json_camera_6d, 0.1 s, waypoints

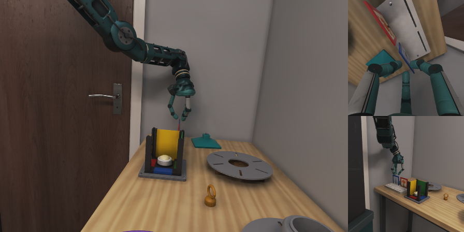R 30 1 829, -7 96 28, -44 -28 85, 21, tips 0 -19 152, 16 9 152, -16 9 152. Base. Camera 275, 7 -98 -19
{"arm": {"position": [0.030, 0.001, 0.829], "rotation": [-0.893, 0.068, -0.445, -0.444, -0.284, 0.850], "gripper": 0.021, "thumb": [0.000, -0.019, 0.152], "index": [0.016, 0.009, 0.152], "middle": [-0.016, 0.009, 0.152]}, "base": [0.000, 0.000, 0.000]}

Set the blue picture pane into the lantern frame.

{"arm": {"position": [0.029, 0.004, 0.829], "rotation": [-0.893, 0.062, -0.446, -0.445, -0.277, 0.852], "gripper": 0.021, "thumb": [0.000, -0.019, 0.152], "index": [0.017, 0.009, 0.152], "middle": [-0.016, 0.009, 0.152]}, "base": [0.000, 0.000, 0.000]}
